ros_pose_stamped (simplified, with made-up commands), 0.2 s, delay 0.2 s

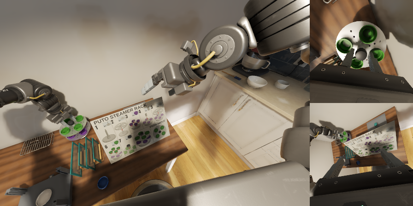R 394 -79 1302, 39 50 -77, 27 -87 -42, 110. L 591 465 954, 0 -1 -100, 89 -46 0, 42. Base. Camera 128 -14 1537, 67 -12 -73, -18 -98 0
right_pose: {position: {x: 0.3939, y: -0.0785, z: 1.3017}, orientation: {x: -0.938, y: -0.084, z: -0.229, w: 0.246}}
right_gripper: {position: 0.1100}
left_pose: {position: {x: 0.5906, y: 0.4649, z: 0.9536}, orientation: {x: 0.855, y: 0.518, z: -0.005, w: 0.005}}
left_gripper: {position: 0.0419}
base: {forward: 0.0000, left: 0.0000, turn_left: 0.000}

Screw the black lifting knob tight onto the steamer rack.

right_pose: {position: {x: 0.3939, y: -0.0783, z: 1.3014}, orientation: {x: -0.938, y: -0.084, z: -0.229, w: 0.246}}
left_pose: {position: {x: 0.5808, y: 0.4684, z: 0.9952}, orientation: {x: 0.855, y: 0.519, z: -0.005, w: 0.006}}
left_gripper: {position: 0.0699}
